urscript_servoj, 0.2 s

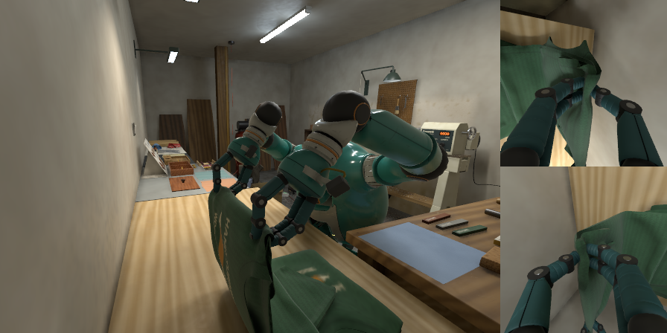R joints 138 12 -69 38 -114 88 71, 677 112 286, 61 -6 -79, -75 25 -61, 4, tips 0 -11 145, 12 9 146, -12 10 146. L joints 123 71 -71 54 -83 73 -3, 741 358 288, 59 -16 -79, 77 -21 61, 3, tips 0 15 146, 12 -5 147, -12 -6 146. Torso joints 387. Base. Camera 970 621 474, -59 -78 -21, -80 60 0
servoj([2.4172, 0.2035, -1.2129, 0.6640, -1.9826, 1.5343, 1.2328]) # right
rq_move(247) # right
set_thumb([0.000, -0.011, 0.145]) # right
set_index([0.012, 0.009, 0.146]) # right
set_middle([-0.012, 0.010, 0.146]) # right
servoj([2.1490, 1.2314, -1.2440, 0.9403, -1.4512, 1.2772, -0.0484]) # left
rq_move(249) # left
set_thumb([0.000, 0.015, 0.146]) # left
set_index([0.012, -0.005, 0.147]) # left
set_middle([-0.012, -0.006, 0.146]) # left
set_torso([0.387])
set_base([0.000, 0.000, 0.0000])

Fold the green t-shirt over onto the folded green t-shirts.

servoj([2.4049, 0.1960, -1.2076, 0.6614, -1.9657, 1.5512, 1.2308]) # right
rq_move(255) # right
set_thumb([0.000, 0.012, 0.132]) # right
set_index([0.012, -0.009, 0.137]) # right
set_middle([-0.012, -0.009, 0.137]) # right
servoj([2.1394, 1.2369, -1.2522, 0.9578, -1.4526, 1.2951, -0.0406]) # left
rq_move(255) # left
set_thumb([0.000, -0.011, 0.131]) # left
set_index([0.012, 0.017, 0.135]) # left
set_middle([-0.012, 0.012, 0.136]) # left
set_base([0.000, 0.000, -0.0001])
